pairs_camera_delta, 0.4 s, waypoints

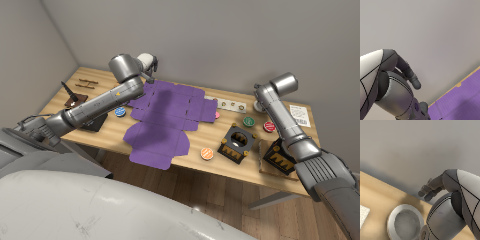R 432 -100 849, 5 57 82, 44 -75 50, 95, tips 10 -5 134, 25 107 135, 7 106 136, -11 43 71. L -122 -207 760, 5 27 96, -31 92 -24, 14, tips 16 -29 122, 18 -72 124, 6 -47 80, -11 -44 71. Base. Head 24 56. Camera 1510, 0 -56 -83

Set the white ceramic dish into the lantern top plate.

R: position x=-2 y=+18 z=+27 rotation rx=-0.1 ry=+0.0 rz=+0.0 grip=-1 thumb thumb_x=+0 thumb_y=+1 thumb_z=+0 ring ring_x=+0 ring_y=+0 ring_z=+0 | L: position x=+0 y=+0 z=+0 grip=-1 thumb thumb_x=+0 thumb_y=+0 thumb_z=+0 index index_x=+0 index_y=+0 index_z=+0 middle middle_x=+0 middle_y=+0 middle_z=+0 ring ring_x=+0 ring_y=+0 ring_z=+0 | base forward=+0 left=+0 turn_left=+0.0 | head pan=-0.1 tilt=+0.0
